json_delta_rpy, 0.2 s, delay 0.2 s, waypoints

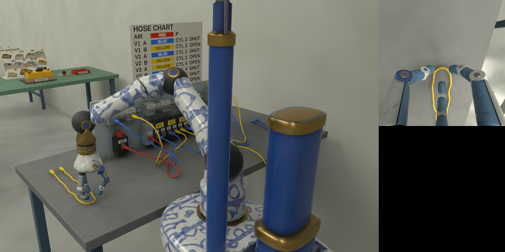R 436 249 47, 0 0 -100, 50 87 0, 35, tips 0 -25 147, 22 13 147, -23 13 147. Base. Camera -560 679 647, 71 -62 -33, -66 -75 0

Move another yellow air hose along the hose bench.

{"arm": {"position": {"x": -0.2, "y": 0.8, "z": -22.7}, "rotation": {"roll": -0.3, "pitch": 0.1, "yaw": 0.2}, "grip": 0.12, "thumb": {"thumb_x": 0.0, "thumb_y": 9.4, "thumb_z": -1.5}, "index": {"index_x": -9.4, "index_y": -5.4, "index_z": -2.4}, "middle": {"middle_x": 9.9, "middle_y": -5.7, "middle_z": -1.9}}}
